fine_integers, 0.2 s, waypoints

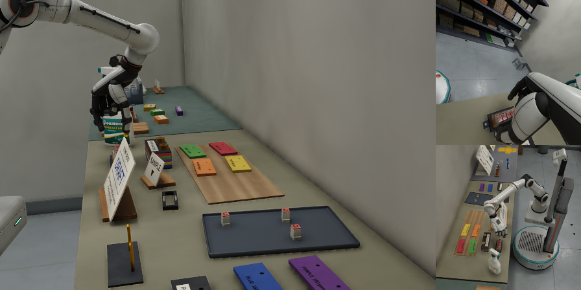R 352 529 135, 3 -4 -100, -83 56 -5, 53, tips 22 14 177, 22 114 177, 9 62 105, -14 57 94, -30 56 85. Base. Camera 618 -1015 464, 4 97 -25, 100 -4 -3
35167,52859,13479,-14723,27626,-754,5282,2154,1398,17703,2156,11424,17703,903,6195,10545,-1378,5695,9405,-3006,5564,8480,0,0,0

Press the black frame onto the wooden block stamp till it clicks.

39908,51291,13680,-11100,29226,-704,4040,2154,2298,17203,2156,10524,16403,901,6195,10556,-1380,5695,9402,-2970,5568,8496,17,16,0
